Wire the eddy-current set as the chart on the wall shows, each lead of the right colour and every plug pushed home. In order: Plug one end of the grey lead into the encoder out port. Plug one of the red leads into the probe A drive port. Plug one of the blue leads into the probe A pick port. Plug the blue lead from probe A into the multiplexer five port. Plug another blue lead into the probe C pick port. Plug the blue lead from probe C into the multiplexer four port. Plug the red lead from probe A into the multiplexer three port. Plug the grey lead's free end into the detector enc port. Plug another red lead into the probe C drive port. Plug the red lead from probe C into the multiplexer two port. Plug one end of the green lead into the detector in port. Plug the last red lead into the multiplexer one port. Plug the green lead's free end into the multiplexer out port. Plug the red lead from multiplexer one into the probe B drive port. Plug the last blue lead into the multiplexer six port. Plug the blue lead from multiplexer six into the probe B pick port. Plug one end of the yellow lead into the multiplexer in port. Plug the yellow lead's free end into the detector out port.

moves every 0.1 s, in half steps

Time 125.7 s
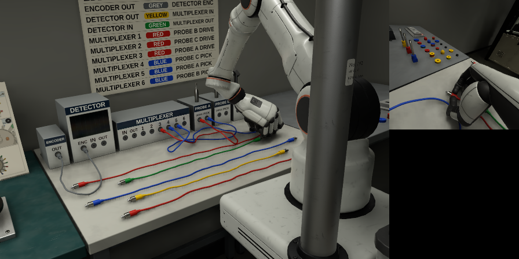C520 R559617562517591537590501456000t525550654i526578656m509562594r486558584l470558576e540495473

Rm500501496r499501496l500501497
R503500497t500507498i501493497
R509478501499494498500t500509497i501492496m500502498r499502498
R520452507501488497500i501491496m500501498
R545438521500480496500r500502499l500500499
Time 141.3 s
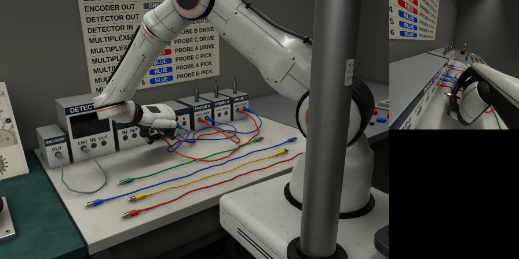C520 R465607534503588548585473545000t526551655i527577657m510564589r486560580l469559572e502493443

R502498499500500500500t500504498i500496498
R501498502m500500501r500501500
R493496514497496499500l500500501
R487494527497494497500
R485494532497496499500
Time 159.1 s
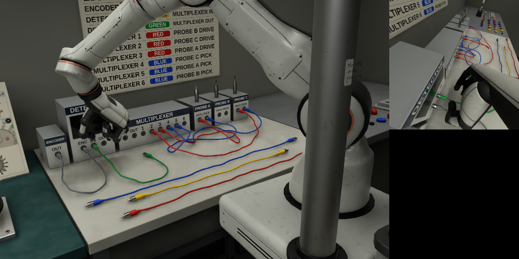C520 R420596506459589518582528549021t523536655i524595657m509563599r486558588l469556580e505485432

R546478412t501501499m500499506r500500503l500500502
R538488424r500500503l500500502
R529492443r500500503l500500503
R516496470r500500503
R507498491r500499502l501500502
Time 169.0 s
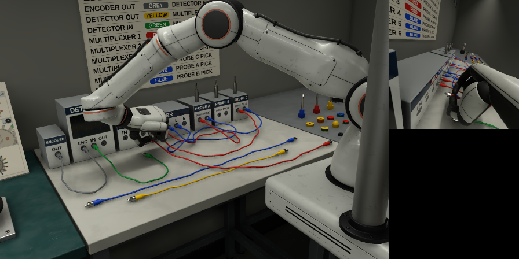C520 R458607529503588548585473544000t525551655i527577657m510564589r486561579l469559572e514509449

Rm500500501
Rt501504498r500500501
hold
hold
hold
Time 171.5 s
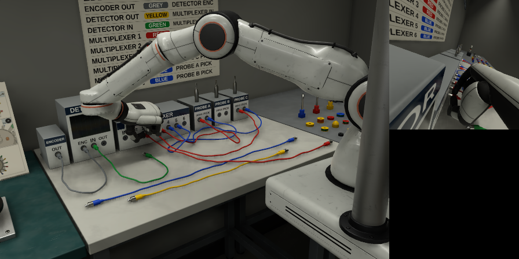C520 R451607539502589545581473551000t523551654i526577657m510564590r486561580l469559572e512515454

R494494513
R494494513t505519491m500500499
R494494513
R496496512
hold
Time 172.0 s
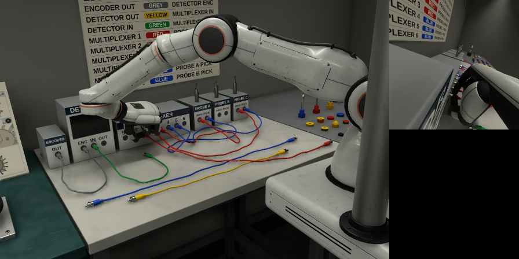C520 R450607540502589545581473551000t523552655i526577657m510564589r486561580l469559572e512517455

hold
R499494507t503510496i502490495
R500494504t499500500i500499500
R502496504t500499500i500501500
R503496501t501498500i500502500
R503492497t501498500i500503500
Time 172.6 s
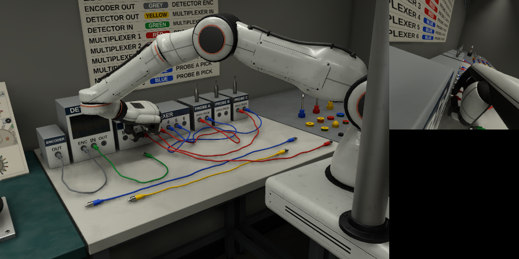C520 R450606541502589545581473551000t522550655i526578657m510564589r486561580l469559572e512517455

R505484491t501497500i500503500
R507470475500502504500t501492499i499510499m500499506r500499502l500499502
R511464459497504508500t500488500i498514499m499499508r500497509l501497508
R519478436495506515500t500489501i498513499m499501510r500499507l500499506
R526502420491510521500t500495501m499500509r500499504l501499503
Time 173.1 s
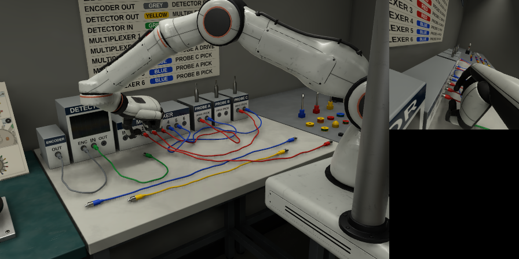C520 R452601532497590543584479550019t523538655i524593657m509563597r486559587l469557579e516505450

R528518415489512522500t501499500m500499507r500500503l500500502
R528524420489510522500m500500503
R525524434490508519500m500500502r500500503l500500502
R521516451492506512500m500500502r500500503l501500502
R511508474493504505500l501500502
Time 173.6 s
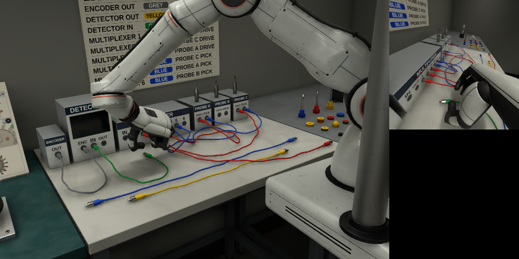C520 R458607512483591538590499543021t524537655i524596656m509562604r486558591l469556581e522492443

R505500491r500499502l501500502
Rr500499502l500500502
Rm500500501l500499502
R503498501500500500500
Rl501499501
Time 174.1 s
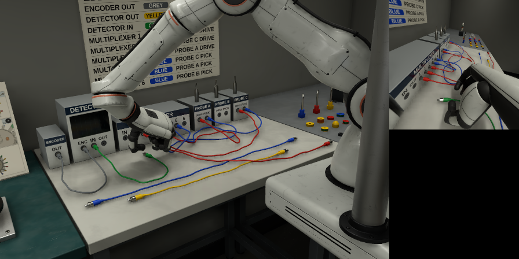C520 R458607511483591537590500543021t524537655i524596656m509562605r486557594l469555585e522492443

R499508507t500505500i500495500
R492524523500502500500
R489536526
R492538516t500502500i500495500
R499532507501500502500i501495500
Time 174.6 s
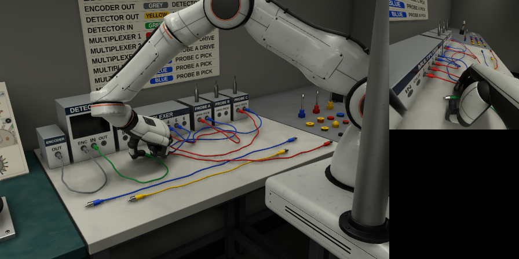C520 R456615516484592537591499541013t524542655i524591657m509562605r486557594l470555585e518499446

R503522501t500502500i501495500
R504510498t500503500i501495500
R504504498t500503500i500495500
Rt499503500i500495500
Rt499503500i500495500
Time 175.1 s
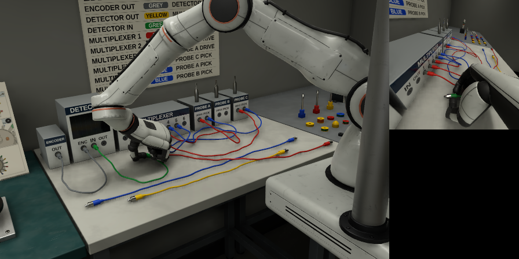C520 R455617516483591537591500541005t525546654i526583656m509562605r486557594l470555585e517500447

Rt499504500i500495500
Ri501495500
Rt500504500i501495500
Rt500501500i500499499
Rt500503499i500497498m500500498r500500498l500501498
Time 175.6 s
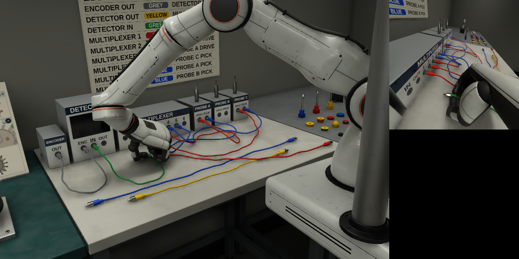C520 R456617516483591537591500542000t525549654i526579656m509562605r486557594l470555585e518500447

Rt500506498i501495497m500499495r500500496l501500496
Ri501494498r500500496l501501496
Rm500500495r500500496l501501496
Rm500500495r500500496l501501496
Rr500500496
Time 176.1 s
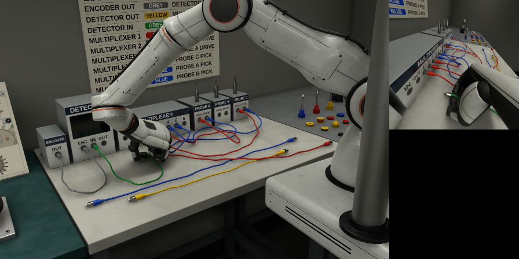C520 R455617516483591537591500542000t525550654i526578656m509562598r486557588l470557579e518500447

Rt500506498m500500496r500501496l500501497
R504492498t500508497i501492496m500500496r499501496l500501497
R502472499503500497500t500509497m500500496r499501496l500501497
R499452503505498491500t500508497m500500496r499501496l500501497
R495442504508494484500t500507497i501493497m500501497
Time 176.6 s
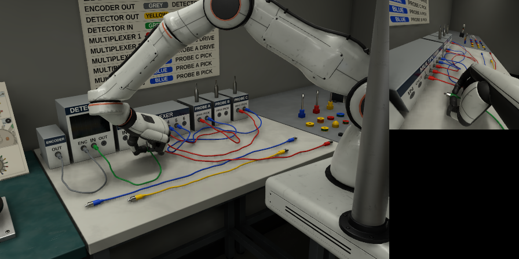C520 R456611516487591539590495543000t525550654i526577656m509562591r486558581l469558574e518499446

R488452513512494476500t500508497r500502498l500501498
R478470526514494475500t501509496i502492496m500502498
R478494531511494478500r500502499
R482510529510494483500i502491495
R489512522509496490500
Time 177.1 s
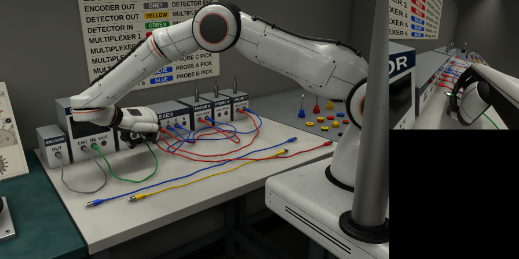C520 R451607524502588547585473546000t525551654i527577657m509564589r486560580l469559572e512510447

hold
R501498502t500507497i501493496
Ri501494497
Rt500504498i500496498
R499498507500498500500
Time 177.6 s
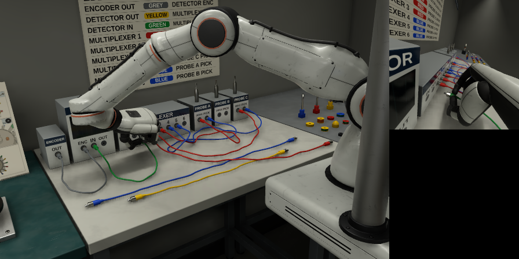C520 R450607524502588548584472547000t525550654i526577657m509564589r486560580l469559572e511513447

R490498523497496497500t500504499m500500501l500500501
R485498532495496498500
R483498533
R486496525t500505498i501495498l501500500
R492496516i501496498
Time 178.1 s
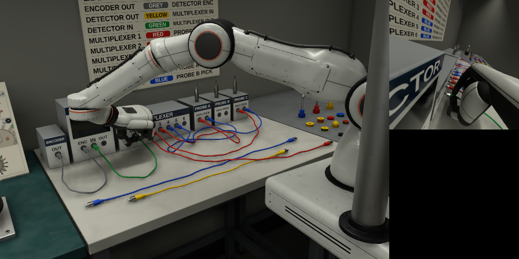C520 R446607532503589546583472549000t525550655i526577657m509564590r486561580l468559573e509519450

R496496510t501504498
R496498506t501504498
R498496505
R499496503t501505498i501495497
Rt501506498i501494497
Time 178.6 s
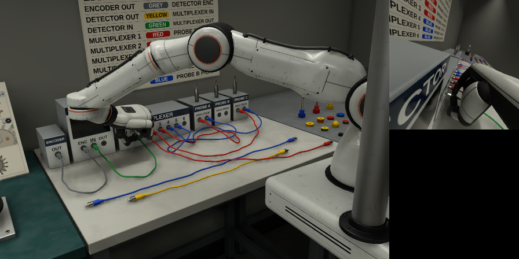C520 R445607533503589546583472549000t524550654i526577657m509564590r486561580l469559573e509521451

Rt501507497i501493496m500500499
Rt502508497i502492496
R501496502t503513494i503487493m500500501
R500496504t503518491i503483489m500500501
R498494505i502482489
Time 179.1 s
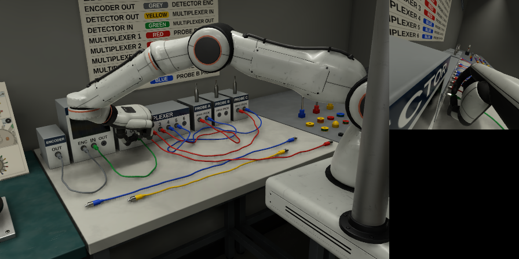C520 R445607534503589546583472549000t523551654i529577657m509564590r486561580l469559573e509522451

R496494506t504519491i502481488m500500499
Ri501481488
R497496503
hold
hold
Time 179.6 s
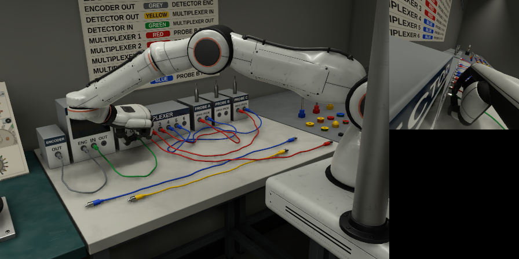C520 R445607534503589546583473549000t523552655i527577657m509564589r486561580l469559573e509523452

hold
R496494506
R495494509
R494494511
R492494512
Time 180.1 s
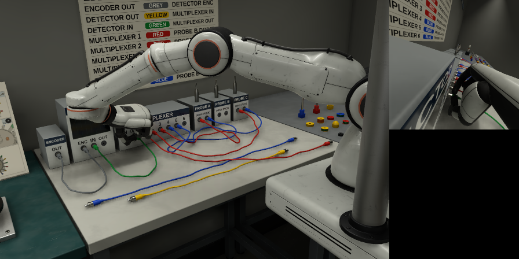C520 R444607534503589546583472549000t522552654i528578658m509564589r486561580l469559573e508524452

R492494512
R496496510
Rt508518491
hold
hold
R498496505t504509496i501490494
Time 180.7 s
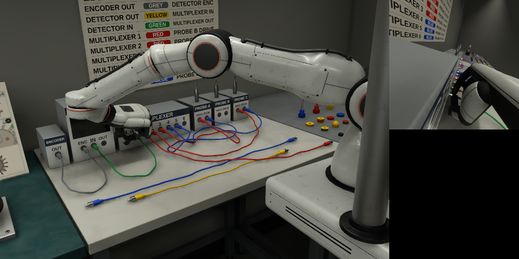C520 R443607535503589546583472549000t522552654i528578658m509564589r486561580l469559573e508525452

R499496503t499500500i500499500
R501496502500498500500t500499500i500501500
R502496499t500498500i500502500
R502492495t500497500i500503500
R503484490t500497500i500503500
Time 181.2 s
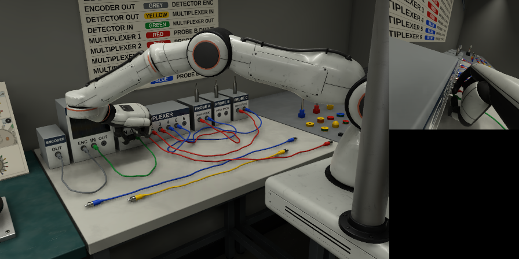C520 R443606535502589546582472549001t522550655i527580658m509564589r486561580l469559573e508524452

R506468478t501492500i499510499m500499506r500499502l501498503
R514456464t502487502i498514499m500499508r500497509l500498504
R529450443t501489500i497513499m500499508r500499507l501497508
R544454428t501495500m500500508r500499504l500499505
R556466421t501500499i499502500m500499508r500500503
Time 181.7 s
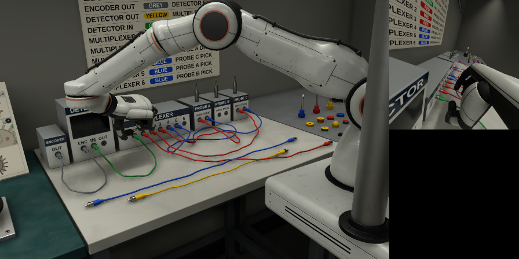C520 R448596523501589546582473550021t523537655i525595657m509562599r486559587l469556580e513506445

R562478423l500500502
R554486437r500500503l501500502
R541490453r500500503l501500502
R524496475m500500501r500500503l501500502
R510498492
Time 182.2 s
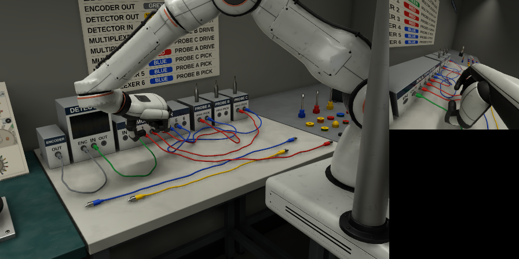C520 R460592508501589546582473550019t524538655i524596657m509562605r486558592l470556583e521492438

Rr500499502l500499502
hold
hold
Rl501500500
R504498500
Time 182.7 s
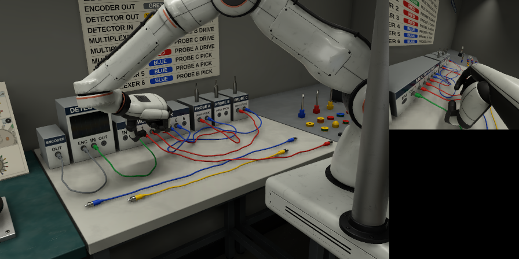C520 R460592508502589546582472549019t524538655i524596657m509562605r486557594l469555585e521492438

hold
hold
hold
B498504500
B491513500
B483526500
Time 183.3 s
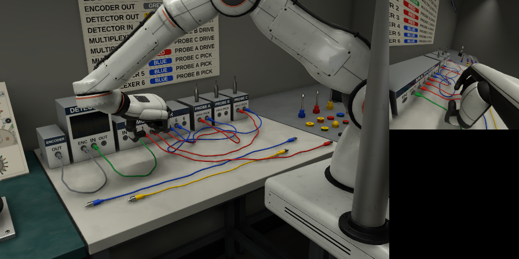C520 R460592508502589546582473549019t524538655i524596657m509562605r486557594l470555584e519492436

B476536500
B472543500
B472543500
B475539500
B481530500
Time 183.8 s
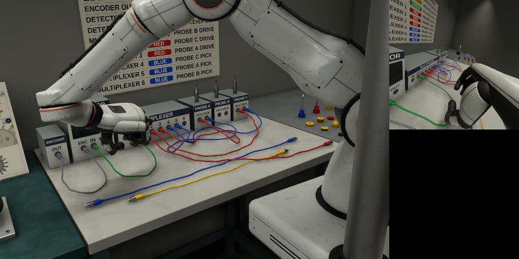C520 R447592483502589546582472549019t524538655i524596657m509562605r486557594l470555584e507492413

B489517500
hold
hold
hold
hold
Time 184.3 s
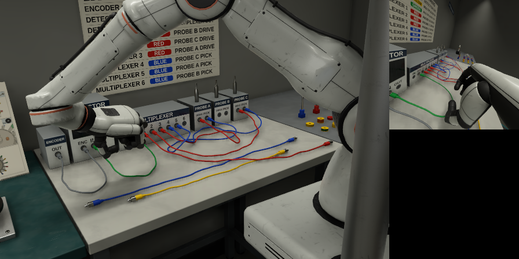C520 R445592479502589546583472549019t524538655i524596657m509562605r486557594l470555584e505492409

hold
hold
hold
R530496505501502502500t500498500i499502500
R559496513501506502500
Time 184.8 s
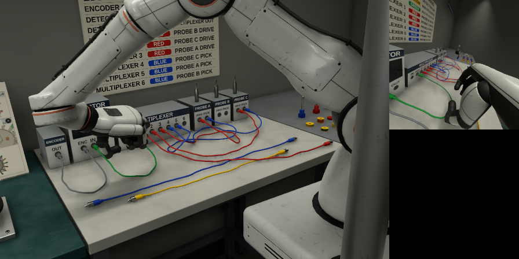C520 R448592480502589546583473548021t524537655i524596657m509562605r486557594l470555584e506491409

R584498520500512504500
R598502523500518504500
R607504525500520504500
R607506525500522504500
R609504525500522504500
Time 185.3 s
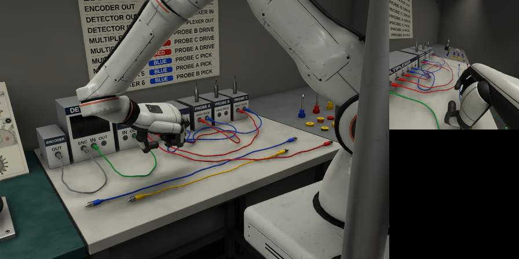C520 R475594487505589545591477534022t524536655i524597657m509562605r486557594l470555584e517481413

R605504524500522504500
R607504525500524504500
R607504525502524504500
R607502524502522504500
R605502524500522504500
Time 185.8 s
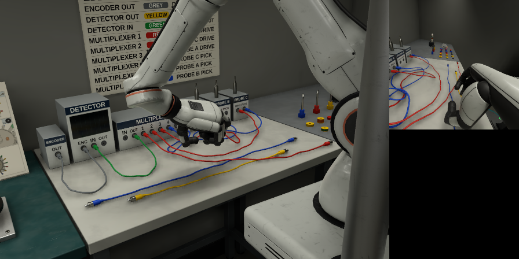C520 R502595493509589544597482516022t524536655i524597657m509562605r486557594l470555584e529474418

R606502526500522504500
R606502526502522504500
R607502524502522504500
R605502524500522504500
R606504526500522504500
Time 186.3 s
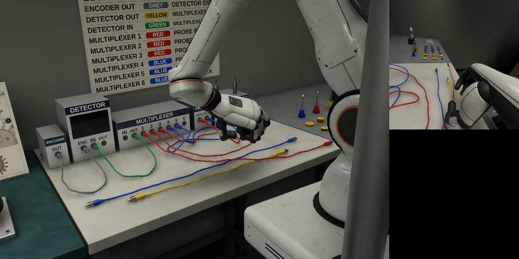C520 R534597501513590542599489494022t524536655i524597657m509562605r486557594l470555584e541470422

R604504527502522504500
R607506525502522504500
R606506526502522504500
R606506526502522504500
R603508525502522504500
